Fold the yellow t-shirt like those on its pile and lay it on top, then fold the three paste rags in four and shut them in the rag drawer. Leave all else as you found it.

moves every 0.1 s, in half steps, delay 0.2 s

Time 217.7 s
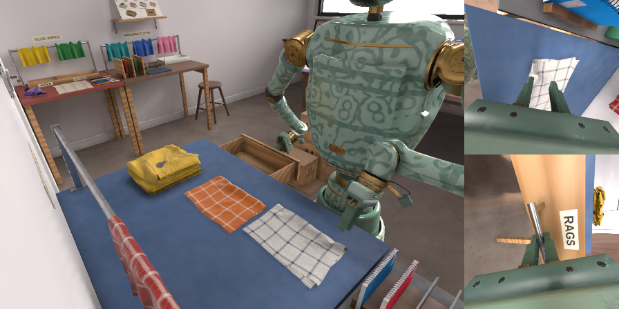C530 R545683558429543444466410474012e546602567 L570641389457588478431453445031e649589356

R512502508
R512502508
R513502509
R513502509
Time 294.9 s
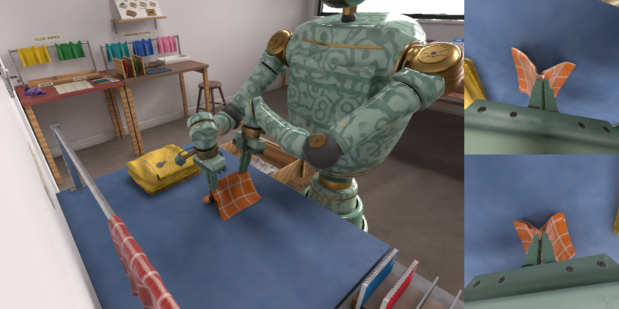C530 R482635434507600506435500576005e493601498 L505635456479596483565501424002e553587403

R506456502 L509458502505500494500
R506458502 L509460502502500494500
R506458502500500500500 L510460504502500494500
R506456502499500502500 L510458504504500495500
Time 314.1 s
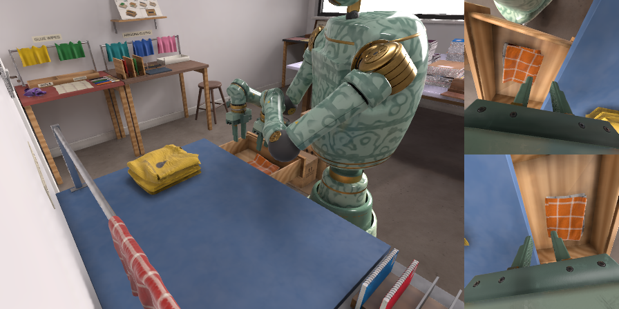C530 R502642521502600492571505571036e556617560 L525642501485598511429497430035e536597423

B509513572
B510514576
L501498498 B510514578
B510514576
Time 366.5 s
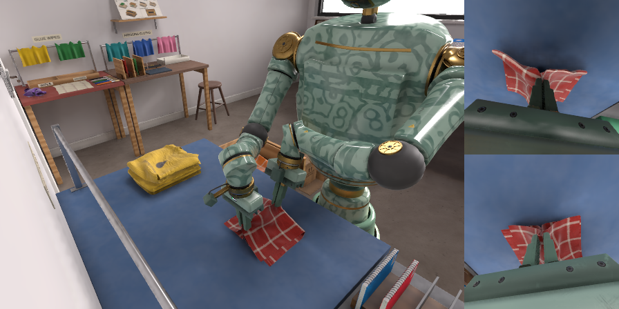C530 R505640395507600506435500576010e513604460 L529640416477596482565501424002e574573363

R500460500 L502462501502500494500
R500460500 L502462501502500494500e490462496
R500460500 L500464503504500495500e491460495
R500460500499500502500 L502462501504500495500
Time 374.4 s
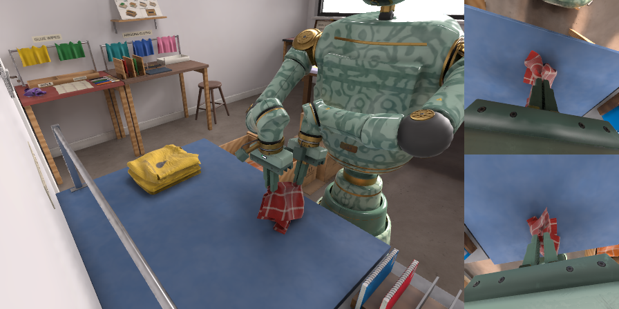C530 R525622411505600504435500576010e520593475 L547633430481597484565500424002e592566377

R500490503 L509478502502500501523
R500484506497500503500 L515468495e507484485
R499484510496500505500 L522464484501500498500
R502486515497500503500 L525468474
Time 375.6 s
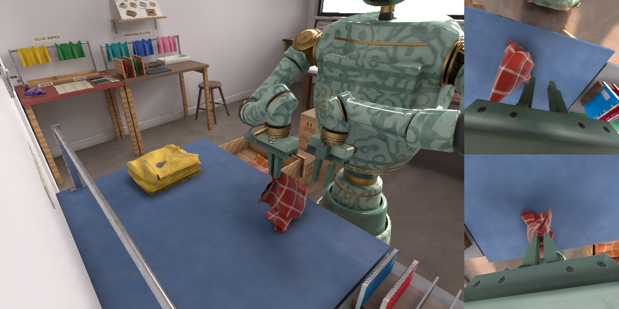C530 R530618423497600497436500577010e513593487 L561623412484598488564501424025e609559360

R527500536496500505500 L517500465503500497500
R526502534497500503500 L513500469503500497500e533506486
R524504534499500504500 L508502475501500496500e525508490
R525508532498500506500 L503504476501498496500
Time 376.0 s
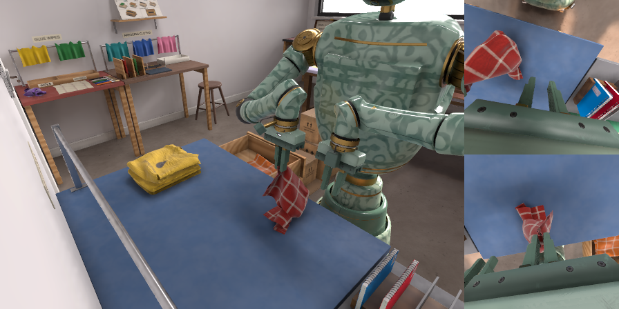C530 R535618431493600494436500577010e511595493 L564623404486599490564501423025e618559356

R525512532496500505500 L498506477503498497500
R528518532496500505500 L494508479503500497500
R528522532496500505500 L492510482503500497500
R528522532496500505500 L488510484503500497500
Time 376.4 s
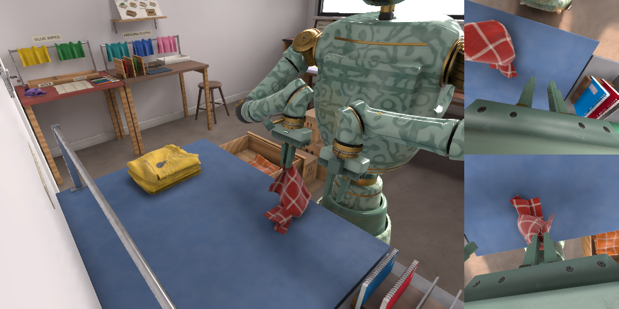C530 R540621438490599491436500577010e511597498 L564625400489599492565501424025e622560355

R528522529498500506500 L486510485503500497500
R517514517 L491506492
R506504505
L500498500500500500500
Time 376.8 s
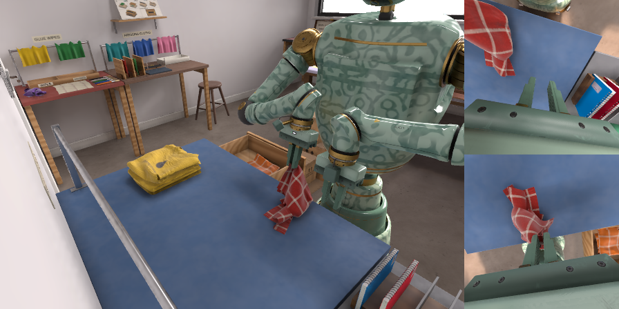C530 R546625443486598489436499577010e513601502 L561627397491599494565501424025e622562355

hold
hold
R499532513 L500500500498506499500
R499566526500502500500e543548564 L499500502498514499500
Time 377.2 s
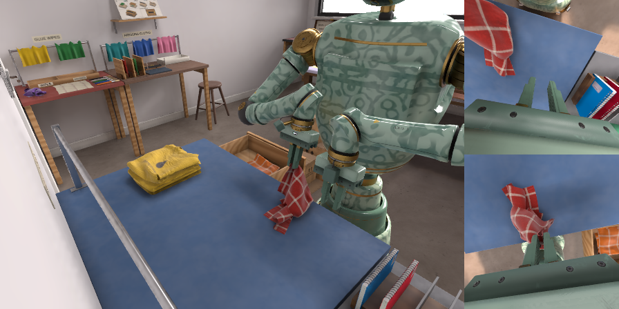C530 R546625444486599489436499577010e513601502 L561627397491599494565501424025e622562355

R499572528499504502500e549548569 L500498503498516499500
R499564526499504502500e550542562 L500498500498516499503
R500556521e546534553 L500498500500516497500
R500546518499504502500e540524545 L500498500500516497500
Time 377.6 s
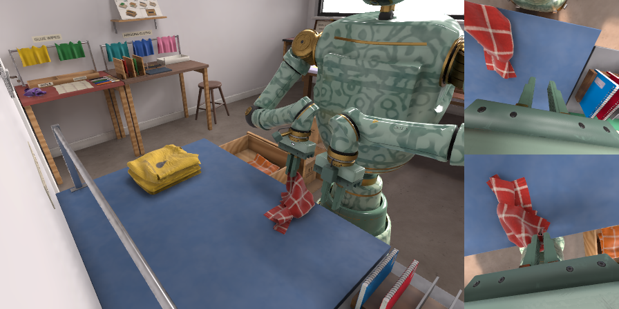C530 R546640449487599490437500578010e524611516 L561627397492599494556499417026e621562355

R500536516e532516536 L500498500498516499500
R501528511498504499506e525512527 L502500501498516499500
R500518506e517508517 L502500501498516499500
R500508503500502500522 L500500500498516499500
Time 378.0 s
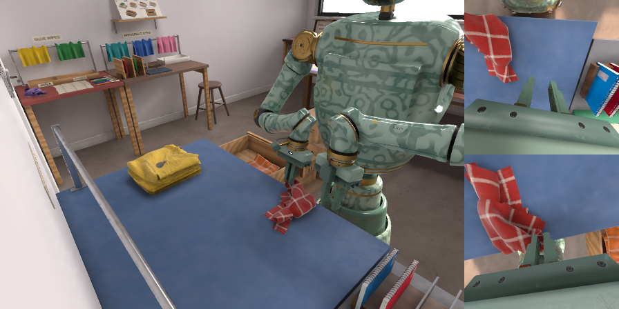C530 R546648452487599489440501580011e531615523 L561627397493600494545498411028e621562355

R499494502 L500500500498518499503
R498484499 L502500501498520499500
R500486500 L500498500498514499500
R500494500 L500498500
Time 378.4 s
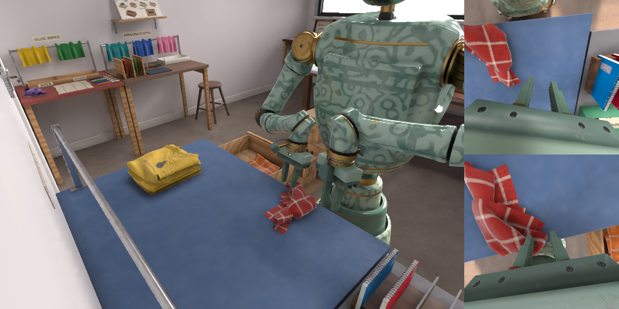C530 R545648452487599489440501580033e531615523 L561627397493600494532497405031e621562355

hold
R500500500
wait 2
R497472495497514497500 L497502497501512498500
R492448491495528496500 L495504493501526496500
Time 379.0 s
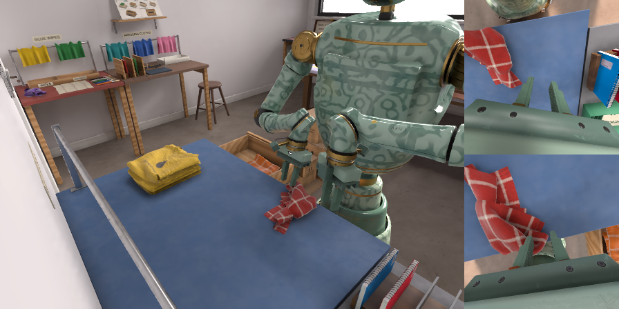C530 R545647452487599489440501580033e530614523 L561627397493600494530496405031e621562355

R492446488495534496500 L495504493501530496500
R491454486497534495500 L494504495501530496500
R489470485500532494500 L494504495500528497500
R489486485500532494500 L494504498500528497500
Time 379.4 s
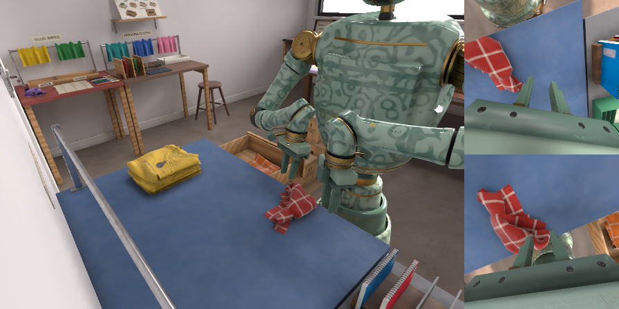C530 R543635449487599490464505593033e524611516 L559628395496600497506497400031e621563356

R489494482498532496500 L494504498500526497500
R487498481498532496500 L496504499498524499500
R486500480500532494500 L496504499500524500500
R486500480500532494500 L496504499501524498500
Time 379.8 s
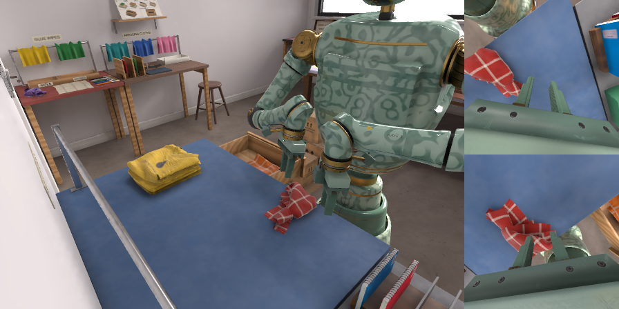C530 R540634445489599492489506599033e523610511 L558629395497600497485497401031e620565356

R484498478500534494500 L496502499500524497500
R483498477500534494500 L496502499498526499500
R484500476500532494500 L494504498500526500500
R486500477498532496500 L496506499501524498500
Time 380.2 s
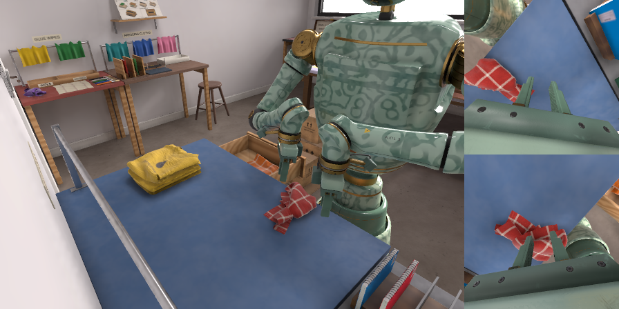C530 R537634440492600495512506599033e524610506 L557630394498600498469497405031e619566357

R486498477498532496500 L496506499500524497500
R486498477500532494500 L496506499498524499500
R486500480500532494500 L494506498500524500500
R487502478498532496500 L494506498500524500500
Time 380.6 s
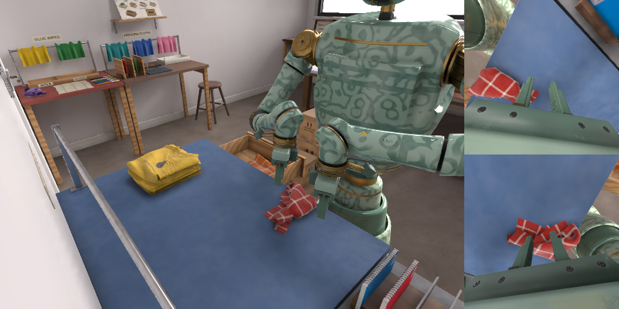C530 R533634435495600497536505593033e524610501 L556631394499600499451498413031e618567358

R486510480500532497500 L496508499500524500500
R487518481501532496500e520508483 L494510500501524498500
R487526481501534496500 L493512499501524498500
R486534480501532498500 L493512499500522500500
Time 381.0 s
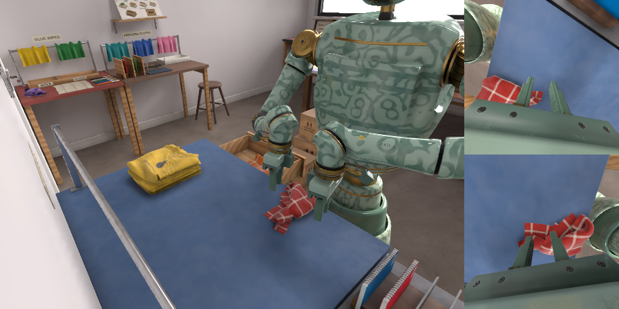C530 R530637430498600498559503581033e528611497 L554634394499600500435499424031e618569359

R487538481501532498500 L493514499500522500500
R490536484501530498500 L494514500498522499500
R495524490500518500500 L497508500498514499500
hold
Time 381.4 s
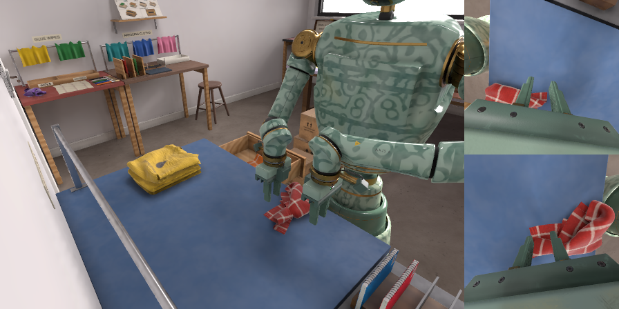C530 R527645425500600500577500564033e538614492 L553637393500600500423500436031e616572360

L500498500
R500498500500500500500
hold
hold
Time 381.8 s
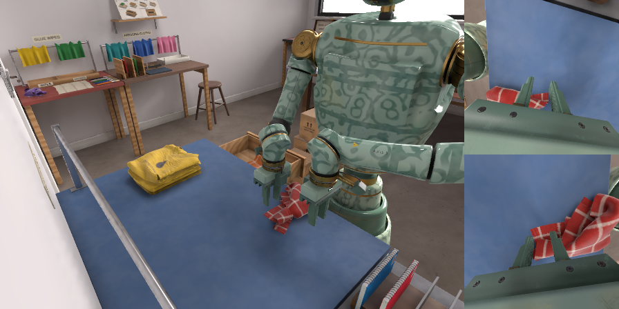C530 R527646425500600500579500562033e540615492 L553637393500600500422500438031e616572361

R500512500
R501526498
R500530497
R500530497
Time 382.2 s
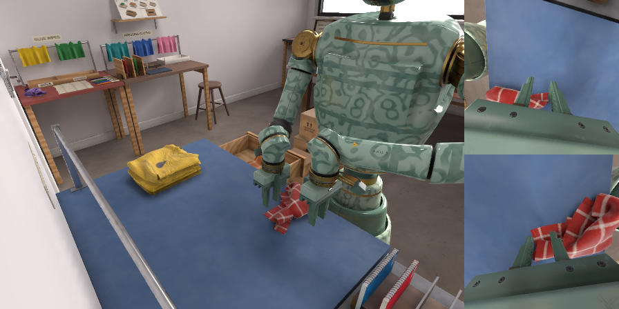C530 R527649425500600500579500562033e543616491 L553637393500600500422500438031e616572361

R501530498
R500528497
R500518500
R500504500497500500500
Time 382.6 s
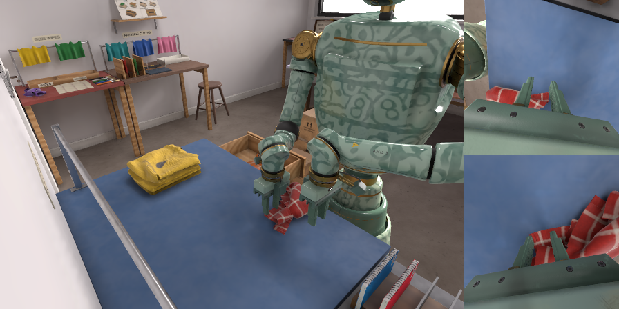C530 R527656424500600500579500562033e549618490 L553637393500600500422500438031e616572361

hold
hold
hold
R502502501
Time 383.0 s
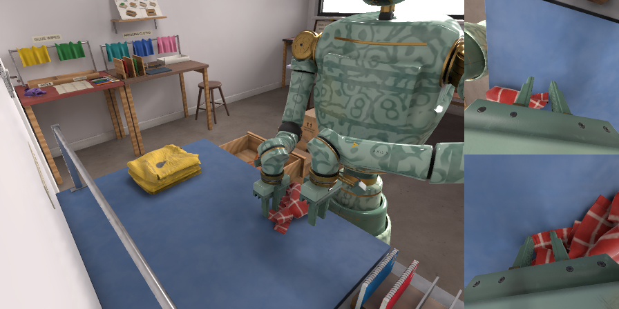C530 R527656424500600499579501562033e550618490 L553637393500600500422500438031e616572361

R502504501
R502504501
R502506501
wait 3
R502504501500500500493
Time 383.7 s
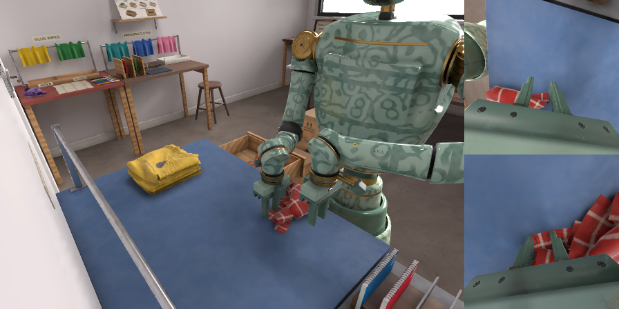C530 R527656424500600499579500562033e550618490 L553637393500600500422500438031e616572361

hold
hold
hold
R500504500500500500493
hold
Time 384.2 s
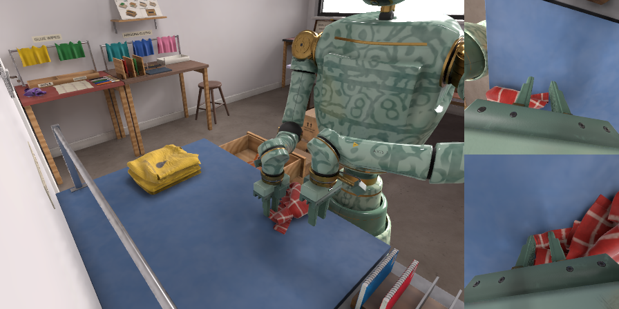C530 R527656424500600499579500562019e550618490 L553637393500600500422500438031e616572361

hold
hold
R499506502500500500493
R499504502
hold
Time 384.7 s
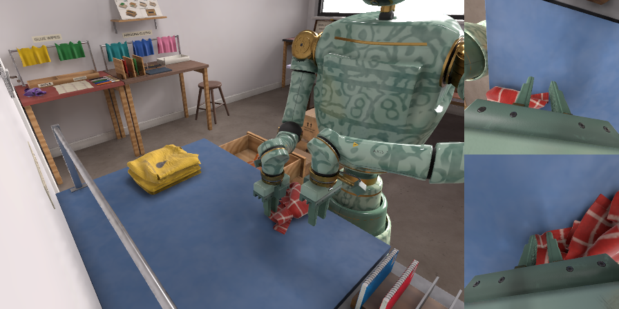C530 R527656424500600499579500562013e550618490 L553637393500600500422500438031e616572361

hold
R499504502502500501494
R499504502502500501494
R500504500500500500495
hold
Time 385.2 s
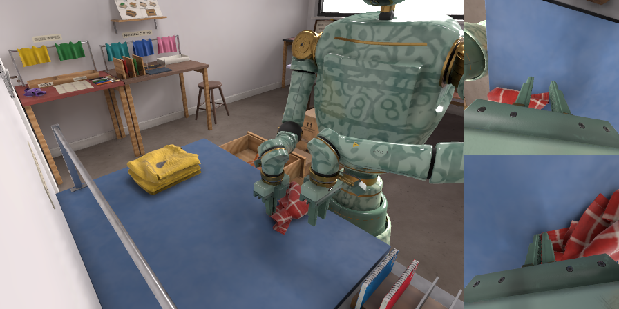C530 R527656424500600500579500562004e550618490 L553637393500600500422500438031e616572361

hold
R499506502
hold
R499504502
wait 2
R489490509 L497502500
R480478517500500503500 L496504502502500501500
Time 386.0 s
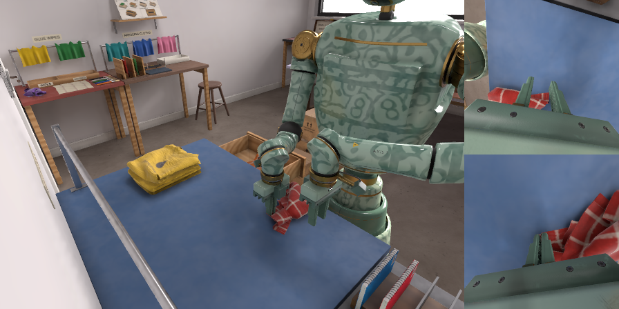C530 R527656424500600500578500562003e550618490 L553637393500600500422500438031e616572361

R476480522 L493504505
R475492523 L493504505
R473498522 L492506506
R470500522 L489508506
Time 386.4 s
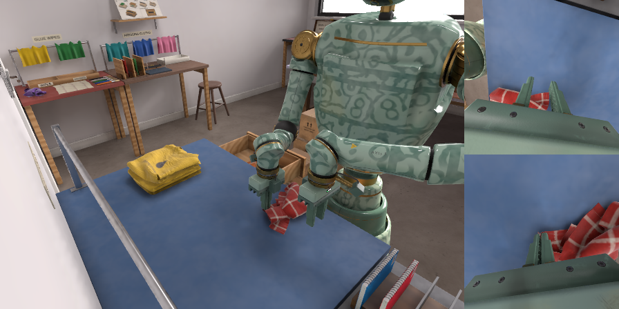C530 R522653428499600500578501562003e546618494 L551638394500600500422500438031e615573361

R470498522 L488506511
R469498523 L487506512
R469500523e478496516 L485508514
R466500524 L484508515
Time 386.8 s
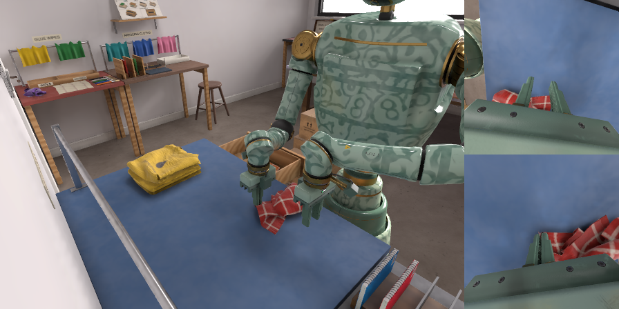C530 R514653433500600500578501562003e543618497 L548640396500600500422500438031e613574363

R466500524 L481506515
R466500524 L480506517
R465500525 L480508520
R462500525 L479510521
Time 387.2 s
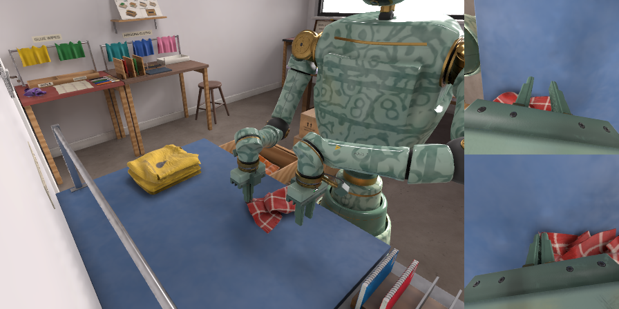C530 R507653438499600500578501562003e539617500 L544641399500600500422500437031e608575367

R459500528 L476510524
R462498525 L477508523
R478498516 L485504514
R493500505
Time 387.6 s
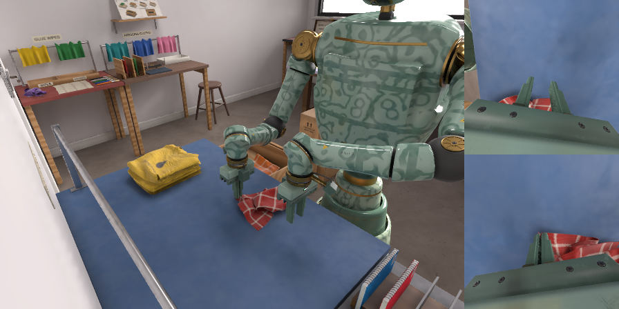C530 R499653444499600500578501562003e536616503 L539644404500600500422500437031e603577372

hold
hold
hold
R502498501498500499500 L479504509
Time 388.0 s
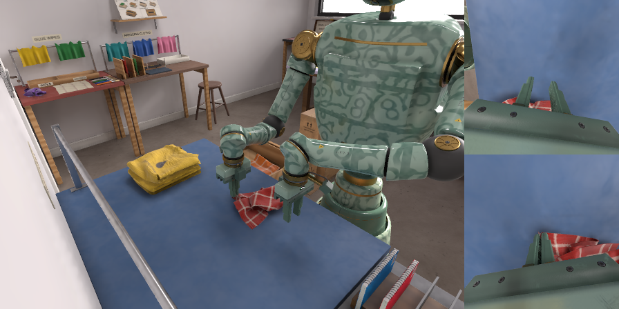C530 R498654444499600500578501562003e536616503 L538644405500600500422500438031e602577372

R502498501495500496500 L460510516502498501500
R499500502494500495500 L450512520503498503500
R500498500492500493500 L449512519503498503500
R502498501494500495500 L450512518503496503500
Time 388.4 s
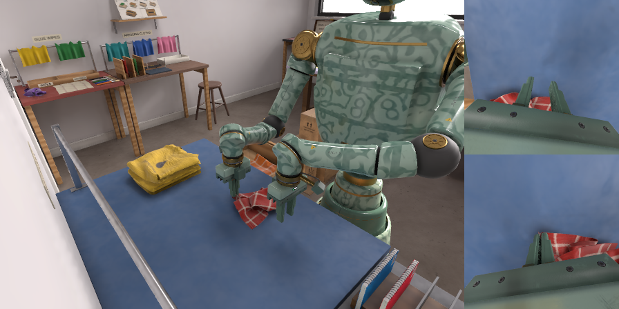C530 R498653444502600497578500562003e536617503 L531646407499600502422500437031e597578378

R502498501494500495500 L450512518502496504500
R500498500494500495500 L447512518502496504500
R500498500494500495500 L452510516
L471506512500498503500
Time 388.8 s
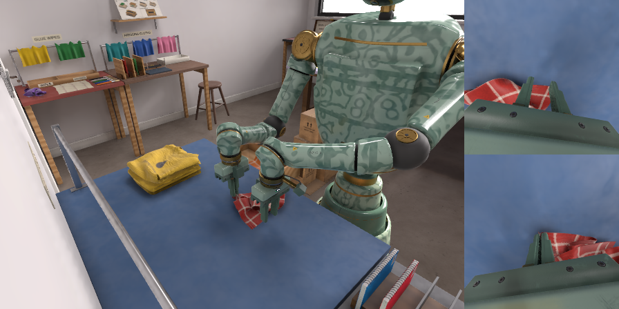C530 R498653444507599492578500562003e537617504 L519649411498600504424501435031e589579389

hold
L500498500500500503500
hold
L500500500
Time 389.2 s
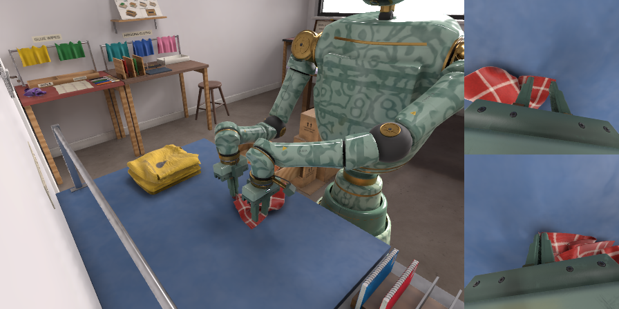C530 R498653444507599491578500562003e537617504 L516650412497600504425500434031e587579393

L500502500
L496512502
L490522502
L489526501
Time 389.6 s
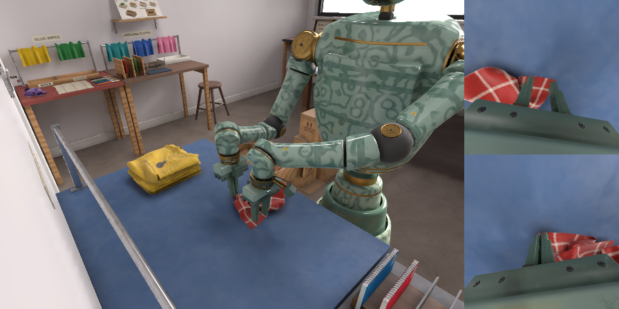C530 R498653444507599491578500562003e537617504 L515652412497600504425500434031e586579394

L490526502
L495516503
L497502500500498500500
hold
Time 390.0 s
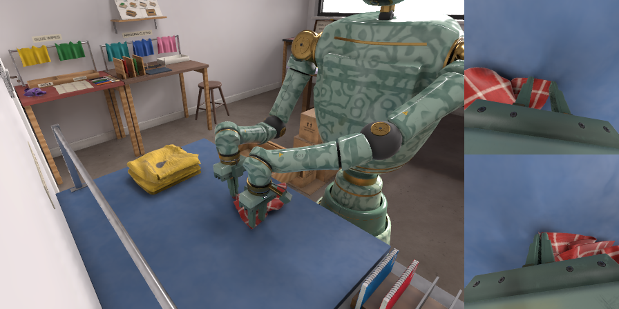C530 R498653444507599491578500562003e537617504 L514656413497600504425500434031e584581400

hold
L502500501
L502502501
L500504500
L500504500
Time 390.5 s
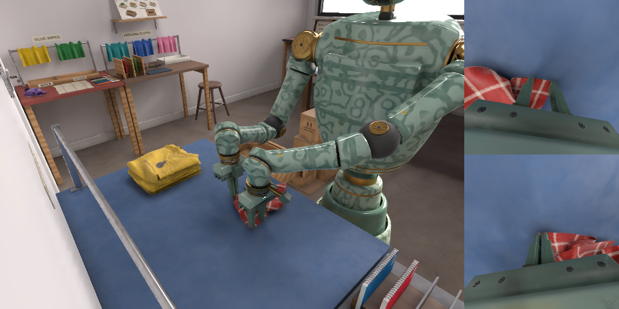C530 R498653444507599491578500562003e537617504 L514656413497600504425500434031e584580401

L500504500
L502504501
L502506501
hold
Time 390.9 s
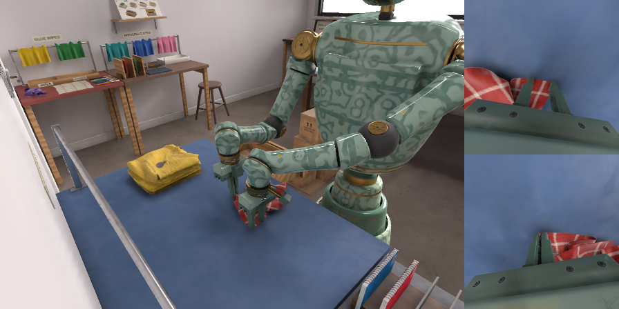C530 R498653444507599491578500562003e537617504 L513657413497600504425500434031e584581401

hold
L502506501500500500494
hold
L502504501
hold
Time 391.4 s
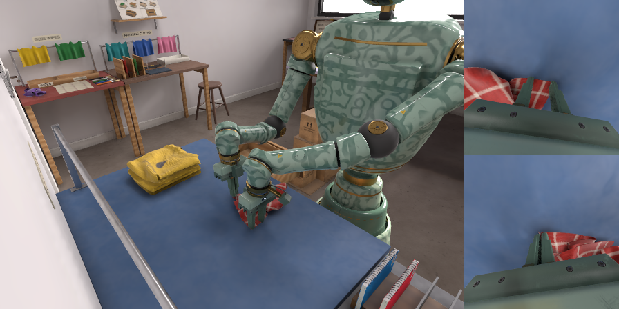C530 R498653444507599491578500562003e537617504 L513657413497600504425500434026e584581402

L500504500500500500493
hold
L503504500500500500493
hold
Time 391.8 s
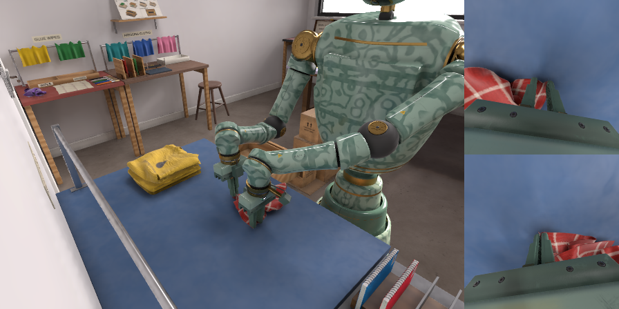C530 R498653444507599491578500562003e537617504 L513657413497600504425500434019e584581402

L501504498500500500494
L501504498500500500494
L502506501500500500495
hold
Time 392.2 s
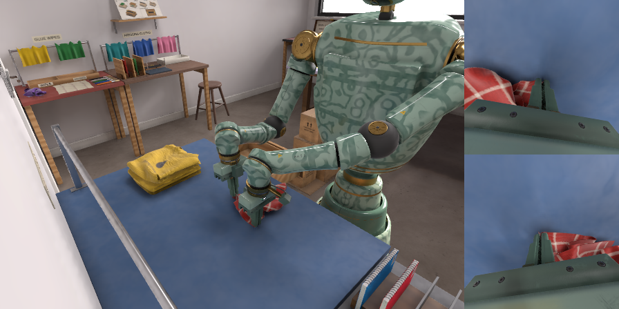C530 R498653444507599491578500562003e537617504 L513657413497600504425500434003e584581401

L503504500
hold
hold
hold
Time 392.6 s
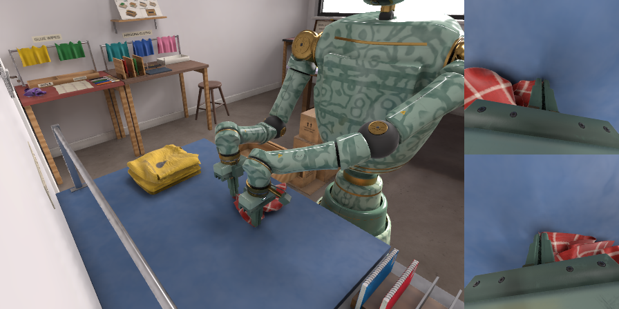C530 R498653444507599491578500562003e537617504 L513657413497600504425500434002e584581401

R498480490499500504500e486494501 L508482491499500502500
R493462481498502509500 L514458481496502505500
R491454479496502510500 L517444475492502509500
R490452484494500513500 L517442475491502511500
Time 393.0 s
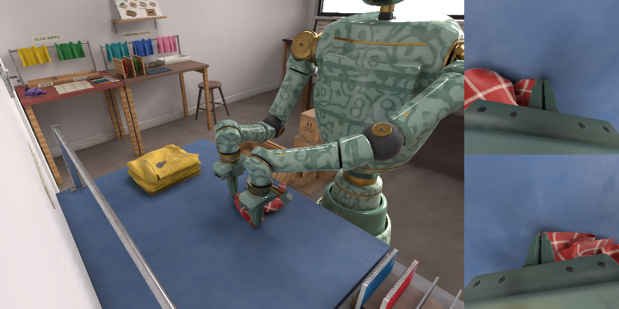C530 R497648442503599490579504561003e535616504 L515651410494600501424496435002e587580395

R489450488491500516500 L514442475489502512500
R488450489491502516500 L513442476488502511500
R487450491491502516500 L513442476487500512500
R487448491491502516500 L513444476488500514500
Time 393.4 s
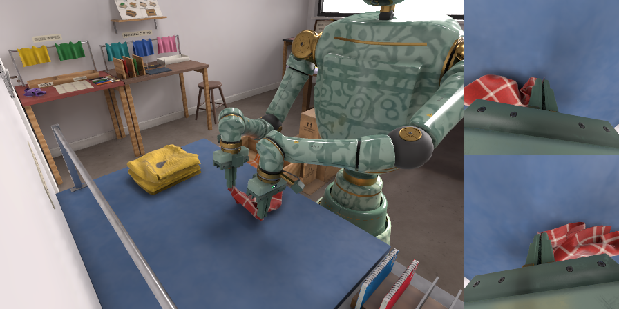C530 R494637439491598483578517560003e533615503 L518639404484598493425483437002e593576382

R488446489493502518500e477488502 L511444475489502512500
R489444488494500516500 L510442474488502511500
R488446489493500515500 L508442475488500511500
R488444487491500513500 L507442477489500512500
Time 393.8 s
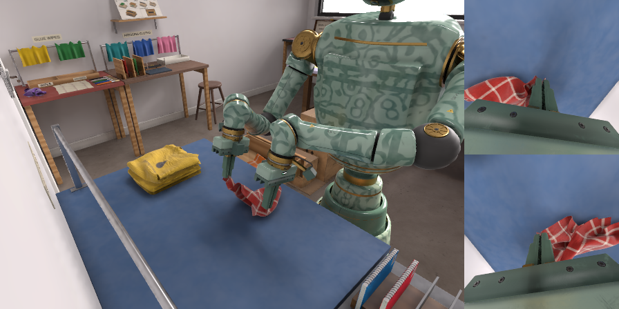C530 R491625436479595478575530558003e528613503 L520626399474595484426470439002e597570373

R489446485492500512500 L505444476489500509500
R490444484492502512500 L504442474491500508500
R490444484494502510500 L503442476492500509500
R492442482494500510500 L503442476492500509500
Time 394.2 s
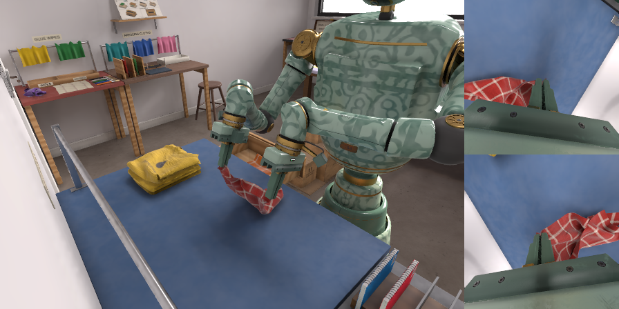C530 R489614433471592473573539556003e524609501 L521615394468592478429461442002e601564368

R492442482494498510500e468472488 L501442474491500508500
R493444481494500510500 L498442475491500508500
R493442481492500509500 L497442473489500509500
R493440478491500511500 L497442473492500509500
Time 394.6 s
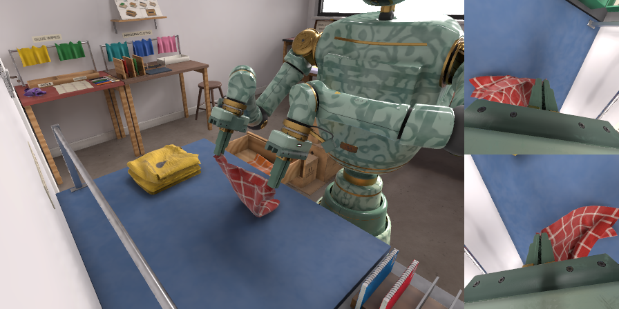C530 R487602429464588469570548554003e517603498 L521602388462588472432453445002e603557364

R493440478492500512500 L495442475492498509500
R493440478494500510500 L494442473492498509500
R493440478494500510500 L494442473491500511500
R495440475494500510500 L491440474489500509500
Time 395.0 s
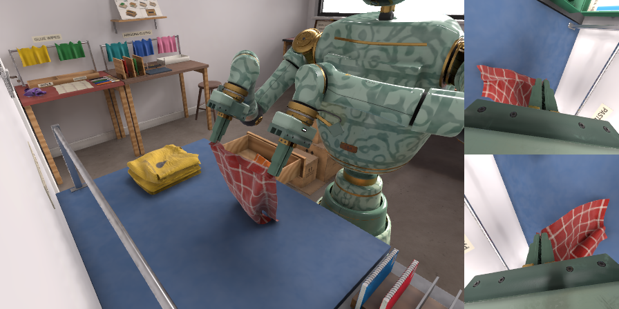C530 R485589424457583464565556551003e512596492 L520589382456583466435445447002e605551362

R495438475492500512500e481462476 L491440474491500508500
R494442476494500510500 L490444475492500509500
R496464486495500506500 L493466483
L500488494497500503500
